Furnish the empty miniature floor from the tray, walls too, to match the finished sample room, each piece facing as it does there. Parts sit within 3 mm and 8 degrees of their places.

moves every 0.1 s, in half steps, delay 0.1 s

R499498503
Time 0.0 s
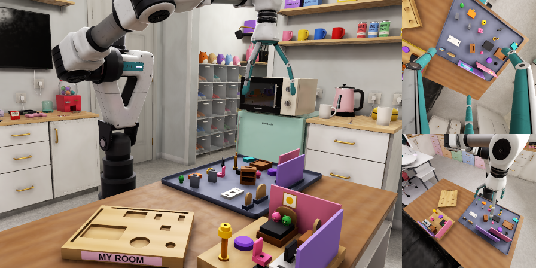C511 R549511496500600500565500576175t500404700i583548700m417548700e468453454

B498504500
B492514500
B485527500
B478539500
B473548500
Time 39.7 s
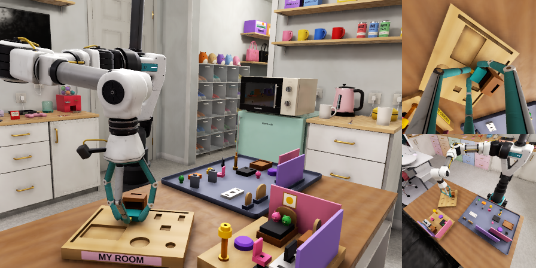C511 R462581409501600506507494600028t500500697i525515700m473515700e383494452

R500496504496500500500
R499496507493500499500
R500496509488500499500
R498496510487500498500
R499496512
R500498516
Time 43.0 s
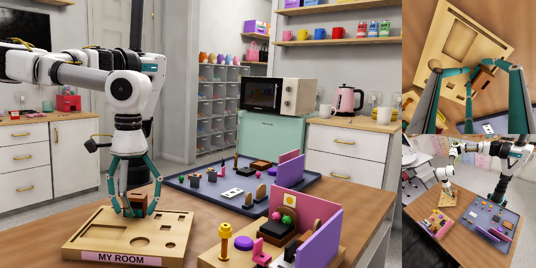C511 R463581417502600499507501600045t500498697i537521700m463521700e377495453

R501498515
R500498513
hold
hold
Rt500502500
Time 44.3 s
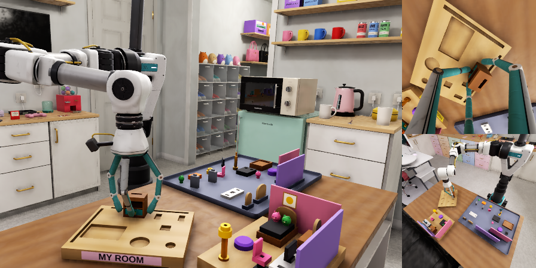C511 R463581418502600499507501600045t500498698i537521700m463521700e377495453

R499488498
R500478500
R499458503t500501500
R499438503t500498500
R502428508500506500500t500498501
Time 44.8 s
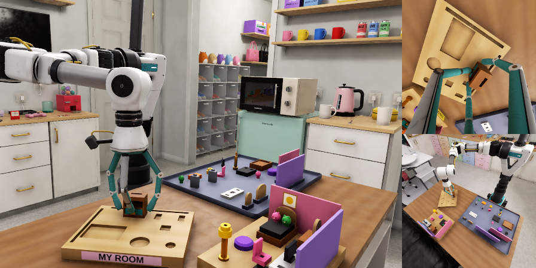C511 R463577418502600499507501600044t500501697i537521700m463521700e376494453

R504432516500514500500t500498501e500478500
R509450534501528502500
R513470550501540502500
R520484567503548501500
R523492576502552499500
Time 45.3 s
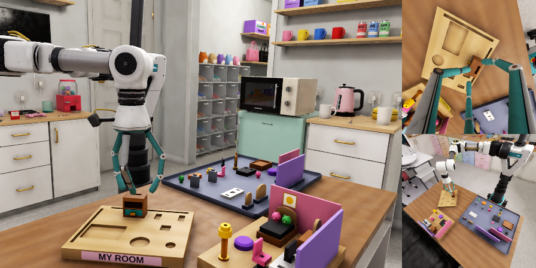C511 R464567423501600499522500598045t500499698i537521700m463521700e376491454

R526494583502554499500
R525496586502554499500
R525496586502554499500
R525498586502554499500
R525498586502554499500
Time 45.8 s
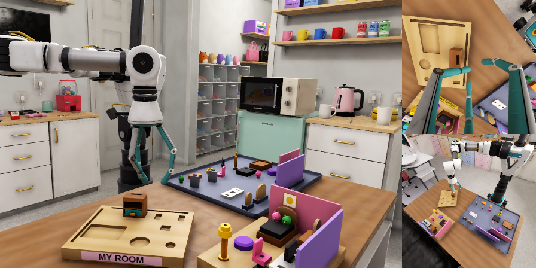C511 R469567438502600499555500584045t500499698i537521700m463521700e378491453

R525498589502554499500e516494496
R524498587504554498500
R524498587504554498500
R525498586504554498500
R526498588502552499500
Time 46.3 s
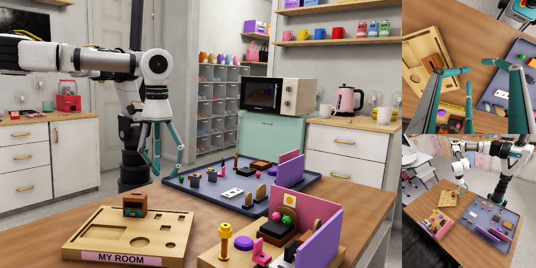C511 R475567456502600500583498556045t500499698i537521700m463521700e382490452

R526496588502554499500
R526496588502554499500
R525498586502554499500
R525498586502554499500e537496494
R524498587501554497500e543494495
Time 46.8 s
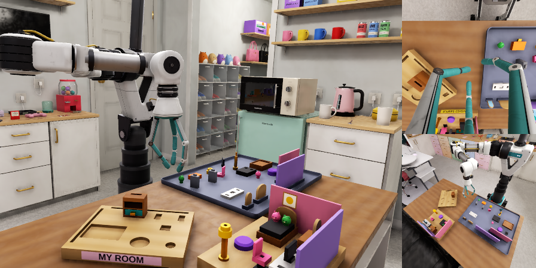C511 R480567471503600500597497526045t500499698i537521700m463521700e390490451

R524498587501554497500
R524498587501554497500
R525498586501554497500
R526496588501554497500
R526498588501554497500
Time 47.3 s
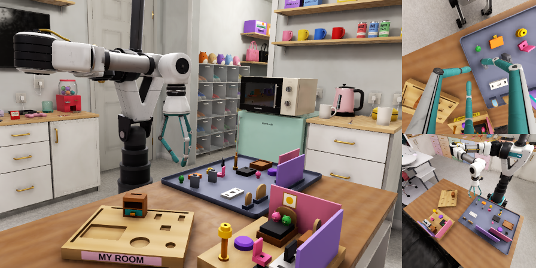C511 R485567487504600498599496490045t500499698i537521700m463521700e401489450

R526498588501554497500
R525498586502554499500e570496504
R523498585501554497500e569494506
R523498581501552497500
R520500571501550497500
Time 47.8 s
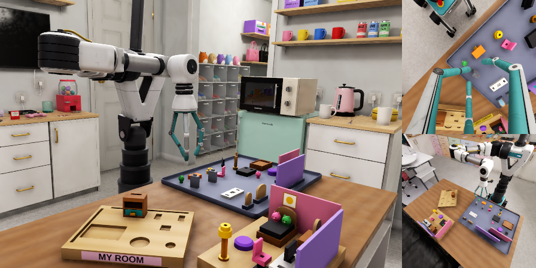C511 R491567505505600497587494452045t500499698i537521700m463521700e416488451

R516506560502544499500
R511522542502532499500
R506540524500520500500
R502556512
R501562506
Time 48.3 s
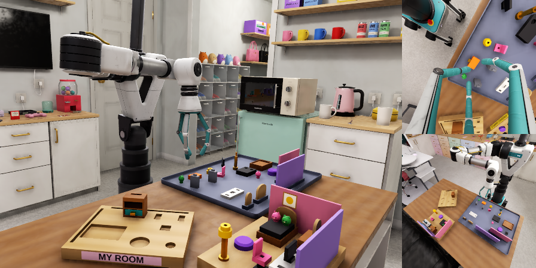C511 R493571513504600496576494435045t500499698i537521700m463521700e425492452

R500558504
R499548503
R499532503
R499518503
hold
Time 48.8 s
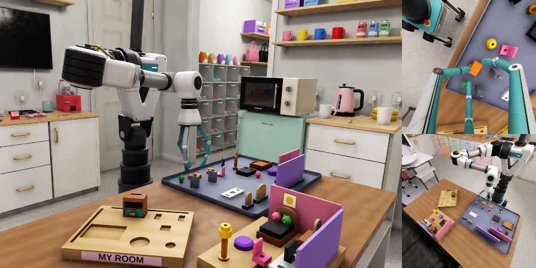C511 R493581513504600496575494434045t500499698i537521700m463521700e425498452

hold
R499500503
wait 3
Rt500496501i498499500m502499500
hold
Rt500496501
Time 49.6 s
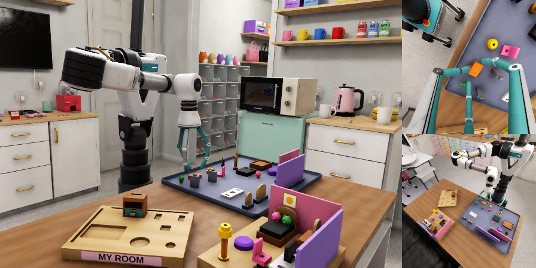C511 R493582513504600496575494434045t500496698i536521700m464521700e425498452

Rt500496501
Rt500496501
Rt500496500
Rt500497500
hold
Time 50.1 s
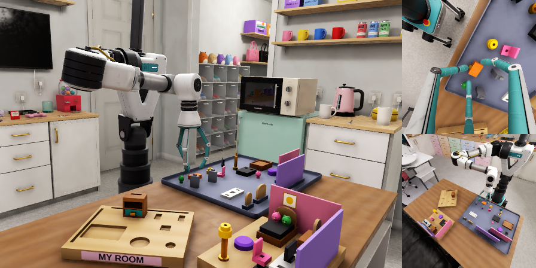C511 R493582513504600496575494434048t500490699i535520700m465520700e425498452

hold
R501504502e495498498
R501510502e495504498
R501522502500498500500e495508498
R501532502
R501530502
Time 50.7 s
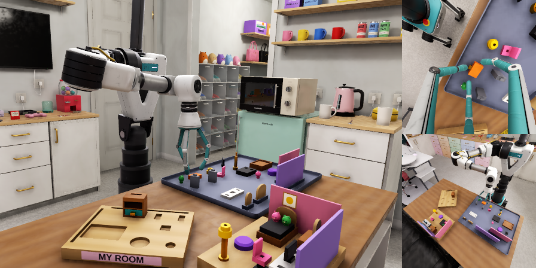C511 R493584513504600496575494435048t500489699i535520700m465520700e426499452

R499522503
R499512503
hold
hold
hold
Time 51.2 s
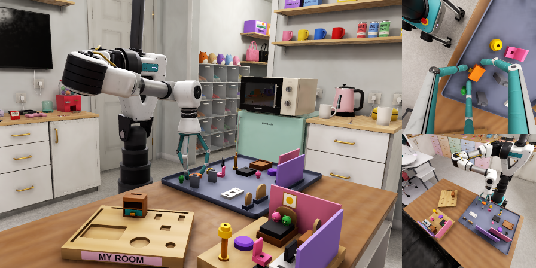C511 R493588513504600496576494435048t500489699i535520700m465520700e426501452

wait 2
Rt500504500i495497500m505498500
Ri496497500m504498500
Rt500504499i496497500m504498500
Rt500504499i496498500m504498500
Ri496498500m504498500
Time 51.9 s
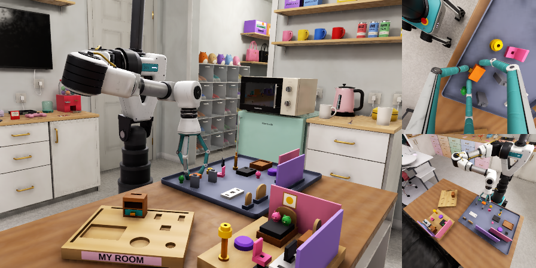C511 R493588513504600496576494435039t500494699i531517700m469518700e426501452

Ri496498500m504498500
Ri496498500m504497500
Ri496498500m504497500
Ri496498500
Ri495497499m505498499
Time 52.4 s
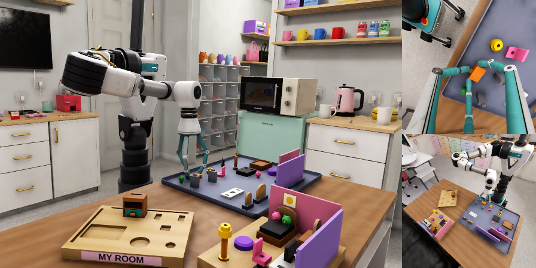C511 R493588513504600496576494435030t500496699i526515700m473515700e426501452

Ri494497499m506498499
hold
Ri493498499m507499499
Rt500501500i493499499
R501496502
R499490503
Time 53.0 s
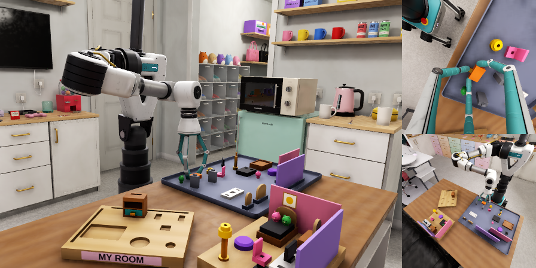C511 R493588513504600496576494435029t500496699i526514700m474515700e426501452

R498480501499498498500
R495460491499488498500
R493438479500478500500
R487420459500464500500
R481410440500456500500
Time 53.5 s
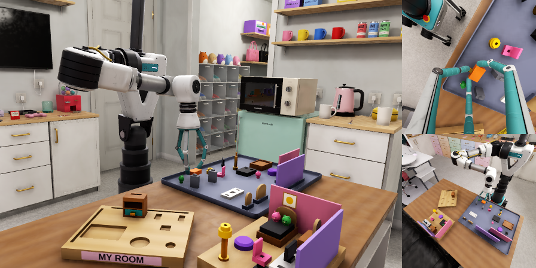C511 R492580510505600497582494442029t500496699i526514700m474515700e421496451

R476412425500450500500
R474420417500448500500
R474444412498446501500e405468496
R474464409498446501500e409482499
R474482409498446501500e414494500
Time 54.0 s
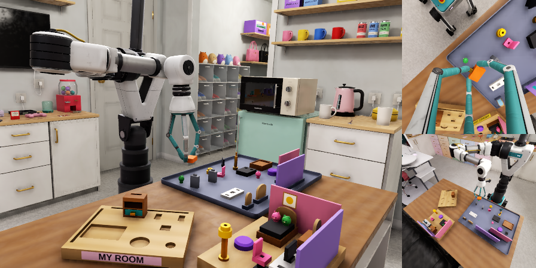C511 R487566492506600499597494477029t500496699i526514700m474515700e403488450

R473492410498446501500e415502502
R473496410498446501500e423502505
R473498410498446501500
R473498410498446501500
R474498409498446501500
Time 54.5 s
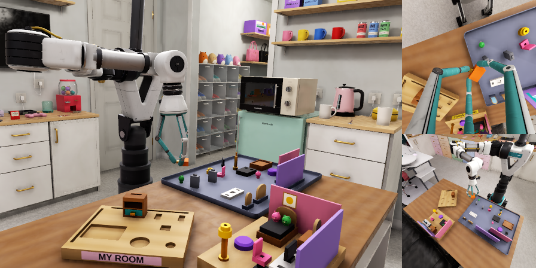C511 R482566476506600501599494510029t500496699i526514700m474515700e389488451

R473498410498446501500
R473498410498446501500
R473498410498446501500
R474496409498446501500
R474496409500446500500
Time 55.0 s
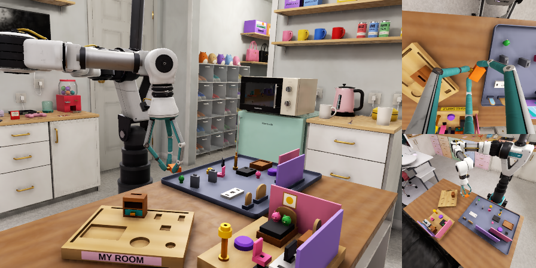C511 R477566458505600503589494545029t500496699i526514700m474515700e381490452

R473496410499446498500
R473498410499448498500
R473498410497446499500e484500504
R473498410498446501500e492498502
R473496410498446501500e500496500
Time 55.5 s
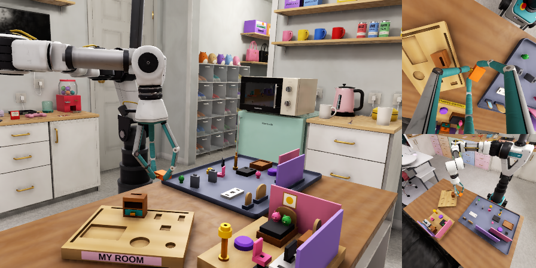C511 R471566440504600505568493573029t500496699i526514700m474515700e378490453

R473496410498446501500
R474496409498446501500
R475496411498446501500
R476498413498446501500
R475498418498448501500
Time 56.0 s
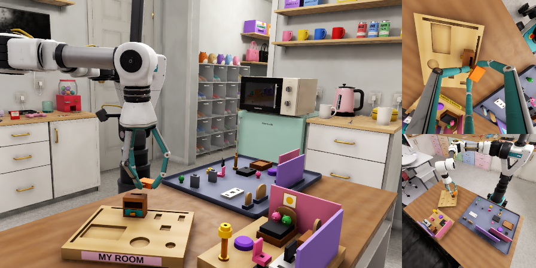C511 R466566422502600506537494593029t500496699i526514700m474515700e379490453

R478498425499448498500
R482496441499456498500
R487498459498464501500
R492504477498478501500
R495514491
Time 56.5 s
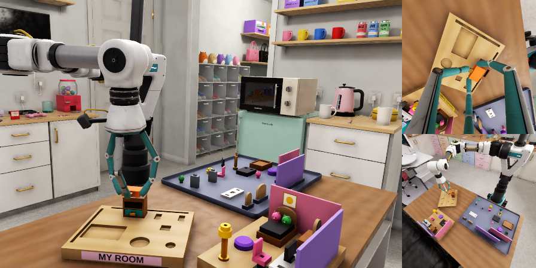C511 R462566410500600506510494599029t500496699i526514700m474515700e382491452

R499530498
R499542503e508506498
R499546503e508506498
R499540503e508506498
R499528503e504510498
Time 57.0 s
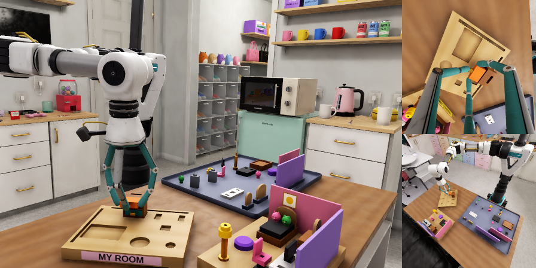C511 R462574410500600506508494599029t500496699i526514700m474515700e383492452

R499518503
hold
hold
hold
hold
hold
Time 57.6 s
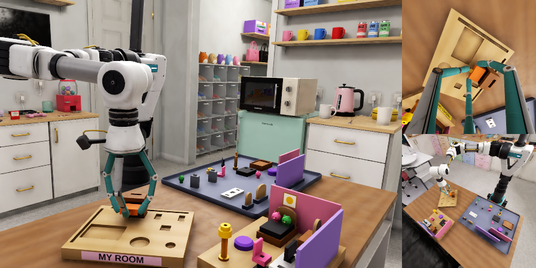C511 R462576410500600506508494599029t500496699i526514700m474515700e382493452

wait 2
R500496504
hold
R499494507
R500494509499500498500
R500494513
R501496515
R501496520
R501498522
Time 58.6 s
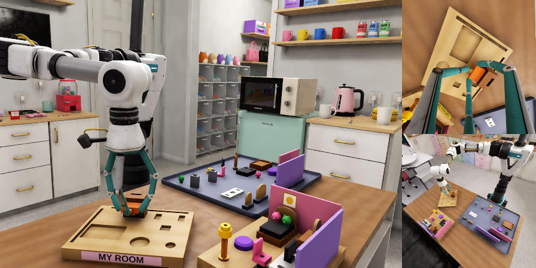C511 R462576411501600506508494600029t500496699i526514700m474515700e381493452

R500498525
R501498522
R500496518
R500496513
hold
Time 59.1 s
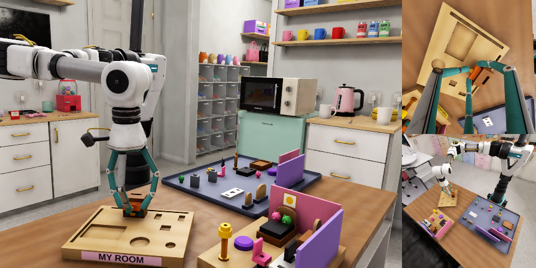C511 R463576415501600506508494600029t500496699i526514700m474515700e380493452

hold
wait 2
Ri505503500m495503500
Rt500501499i506503501m494503501
Ri506503501m494503501
Ri505503500m495503500
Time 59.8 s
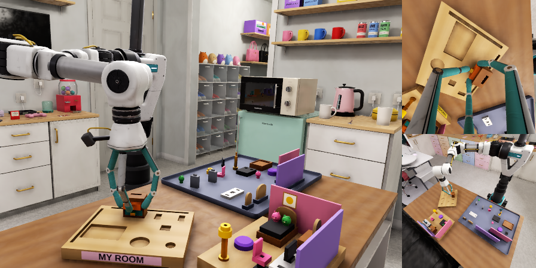C511 R462576415501600506508494600036t500497698i530517701m469517700e379493452

Rt500499500
Ri502502499
Ri503502499m497502499
Ri503502499
hold
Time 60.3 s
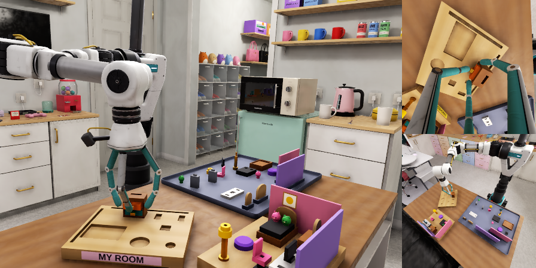C511 R462576415501600506508494600044t500496698i535520700m465520700e379493452

hold
hold
R501496506
R499496512
R500496518
R500498521
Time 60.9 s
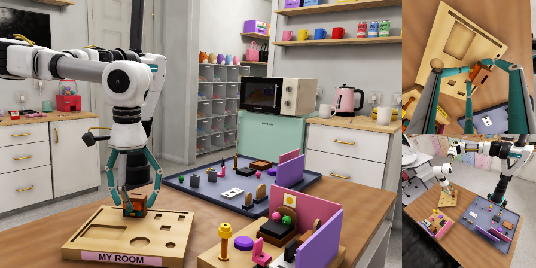C511 R463576416501600506508494600046t500496698i537521699m463521699e379493453

R500498518
R500498513
hold
hold
hold
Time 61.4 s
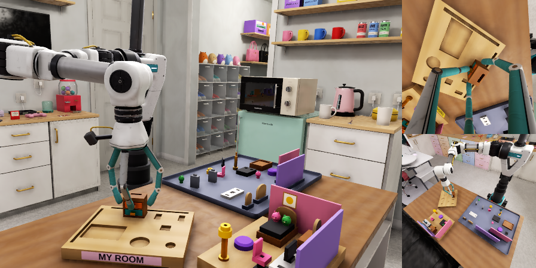C511 R463576418501600506508494600046t500496698i537521699m463521699e378493453

R500496500
R499494498
R499486498
R500476500
R501458502
R501442502
R499442503
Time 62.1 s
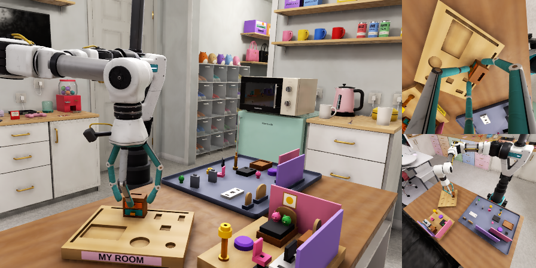C511 R463572418501600506508494600046t500496698i537521699m463521699e378492453

R499454503
R499470503
hold
hold
hold
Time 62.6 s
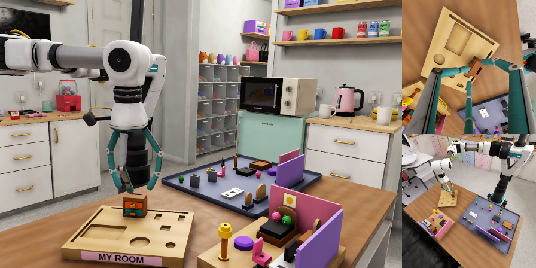C511 R463565418501600506508494600046t500496698i537521699m463521699e378491453

hold
R503494505500504500500t500483501i498499500m502499500
R508490507500512500500i493496500m507496500
R521486514500524500500i490494500m510494500
R535484520498538501500i490494500m510494500e520492496
R550488526498546501500i489494500m510494500e535490493
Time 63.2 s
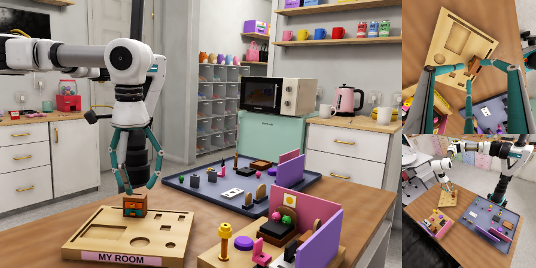C511 R465564419502600506518494598043t500479699i528516700m473516700e380490453

R559492530498552501500t500501500i498499500m502499500
R563494532498552501500t500506498i494497498m506497498
R566496535498554501500t500500501i497498500m503498500
R566496535500554500500t500501500i496498499m504498499
R568498534500554500500t500503499i493496498m507496498
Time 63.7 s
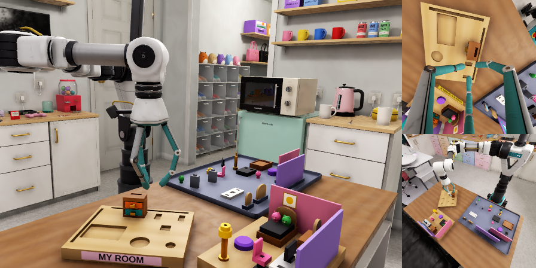C511 R476563424502600504548496588031t500481699i520511699m480512699e388489451

R566498535500554500500t500498500i499499501m501499501
R566498535498554501500
R566496535498554501500e553494497
R566496535498554501500e555494498
R566496535498554501500e556492499
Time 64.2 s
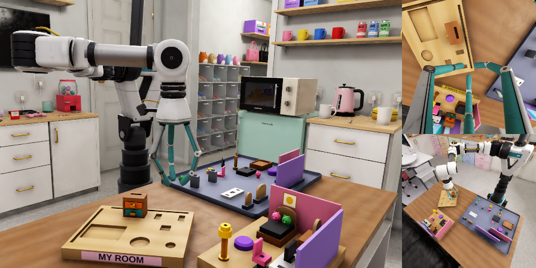C511 R491563430503600502579496561030t500479699i519510700m481511700e399488450

R566498535498552501500e559496500
R568496534498552501500e564496502
R568496534500554500500e561496504
R568496534500554500500
R566498535500554500500
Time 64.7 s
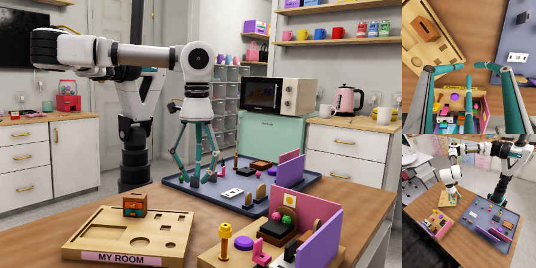C511 R503563436502600501594497533030t500479699i519510700m481511700e411486450

R566498535500554500500
R566498535498554501500
R566498535498554501500
R566498535500552500500
R568498534500552500500e566496517
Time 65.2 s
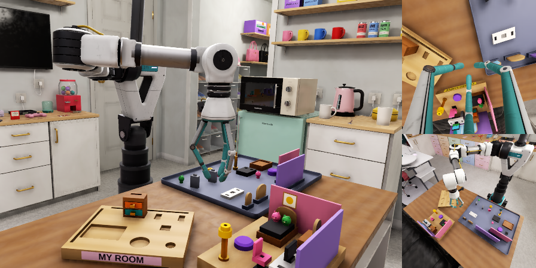C511 R516563442502600500600498497030t500479699i519510700m481511700e424486452

R568496534500554500500
R568496534501554502500
R565496533501554502500
R563498532501554502500
R560498532500552500500
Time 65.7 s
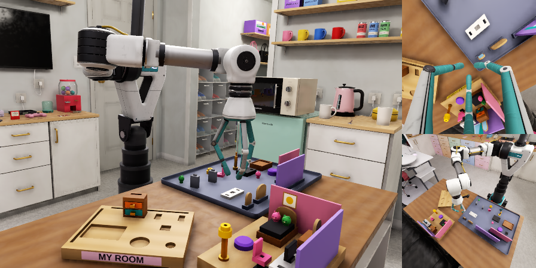C511 R529563447501600500592500462030t500479699i519510700m481511700e438485456

R551498527500548500500
R542498523500542500500
R526504515500530500500
R515514510e518506508
R506530506e509512504
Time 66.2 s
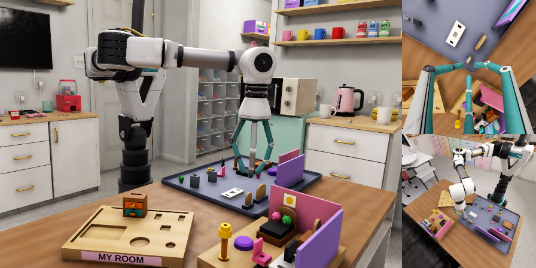C511 R538564452500600500578500437030t500479699i519510700m481511700e446486460

R502542504
R499546503
R499542503
R499530503
R499518503
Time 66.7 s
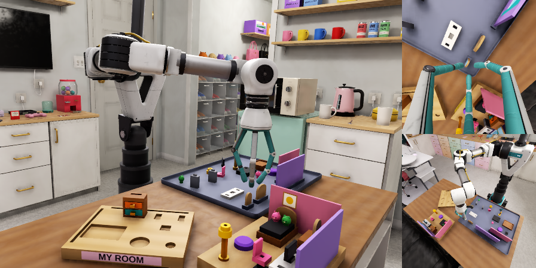C511 R538572452500600500576500436030t500479699i519510700m481511700e447489460

hold
hold
hold
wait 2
R499504503
R499512503
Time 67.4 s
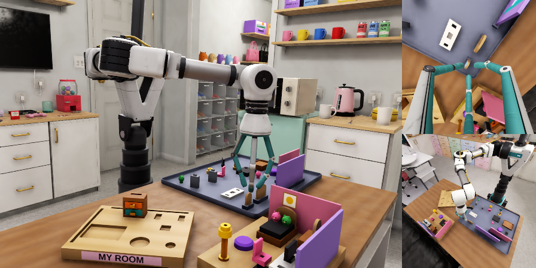C511 R538574452500600500576500436030t500479699i519510700m481511700e447490460

R497528504
R497538504500498500500
R497536504
R499526503
R499514503
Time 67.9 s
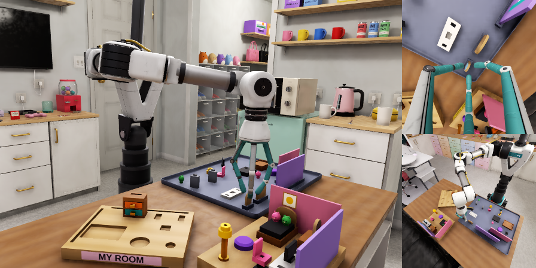C511 R538580452500600500577500436030t500479699i519510700m481511700e447494460

hold
hold
hold
Rt500502500i497499500m503499500
Rt500504500i495497500m505497500
Rt500504500i495497500m505497500
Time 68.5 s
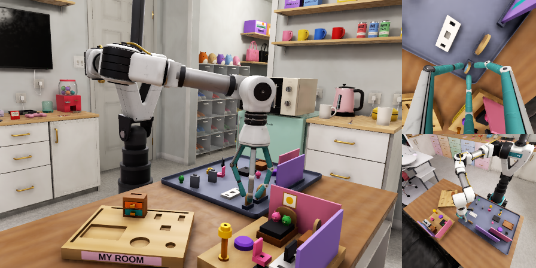C511 R538581452500600500577500436027t500480699i517510700m482510700e447494460

Rt500504500i495497500m505497500
Rt500504501i495497500m505497500
Rt500504500i495497500m505497500
Rt500505500i495497500m505497500
Rt500506500i495497500m505497500
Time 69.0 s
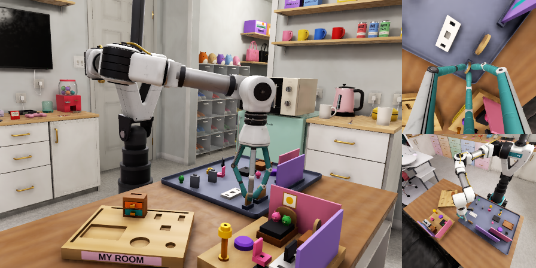C511 R538581452500600500577500436010t500486700i509505700m491505700e447494460

Rt500501500i495497500m505497500
Ri499499499m506497499
Rt500506497i495496497m505496497
R499498503t500512496i491494495m508495495
R499496503t500512496i489494495m507494496
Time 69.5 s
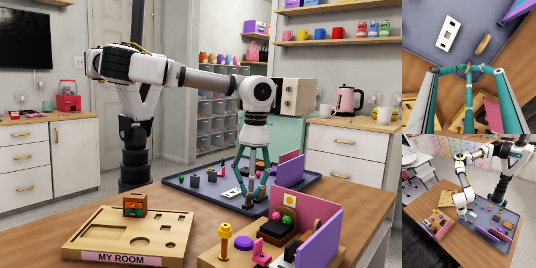C511 R538581452500600500577500436004t500488699i506504699m495503700e447494460

R499490503t500510497i490493496
R499480503m508493496
R496458502498494501500m508492496e497480499
R491436500498488501500i492492496e494466497
R479418495498474501500
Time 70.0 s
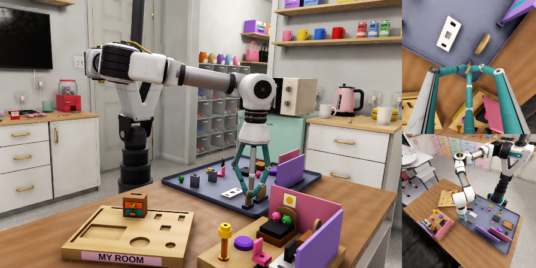C511 R538578452500600500578500437002t500489699i505504699m495504699e446492460

R464408492496464502500
R450408488496454502500
R440412485496450502500
R436430482496448502500
R433452481496446502500e440478480
